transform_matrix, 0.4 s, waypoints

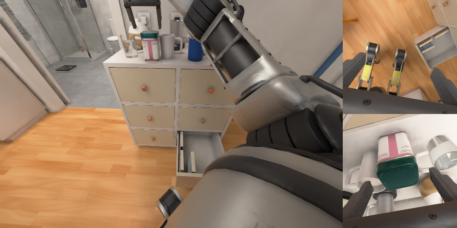R 614 -378 841, 33 -33 -89, 71 71 0, 96. L 399 -60 903, 0 0 -100, 0 -100 0, 110. Camera 102 -55 891, 55 -49 -68, -67 -75 0
right matrix: -0.628 0.705 0.329 0.614 0.626 0.709 -0.326 -0.378 -0.463 0.001 -0.887 0.841; gripper: 0.096
left matrix: 1.000 0.001 0.001 0.399 0.001 -1.000 -0.002 -0.060 0.001 0.002 -1.000 0.903; gripper: 0.110

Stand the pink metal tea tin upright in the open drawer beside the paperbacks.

right matrix: -0.628 0.702 0.335 0.623 0.620 0.712 -0.330 -0.391 -0.470 0.000 -0.883 0.804
left matrix: 1.000 0.001 0.001 0.399 0.001 -1.000 -0.001 -0.060 0.001 0.001 -1.000 0.903
